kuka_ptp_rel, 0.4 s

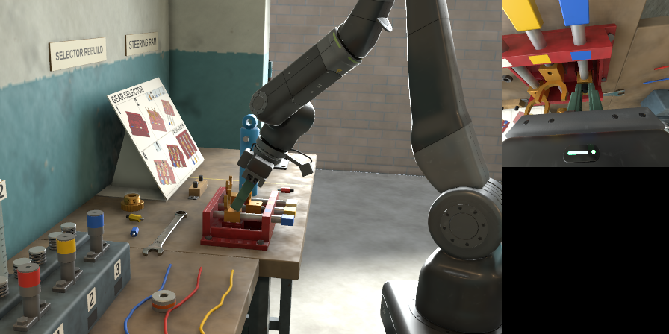R joints 28 26 103 24 27 -42, 466 -239 80, 47 -4 -88, 10 100 1, 11. Torso joints 398. Base. Camera 389 910 477, 4 -96 -27, -100 -5 3

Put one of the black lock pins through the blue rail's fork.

PTP_REL {A1 0.00, A2 0.17, A3 -0.13, A4 0.01, A5 -0.02, A6 0.01}
GRIP(20.8)
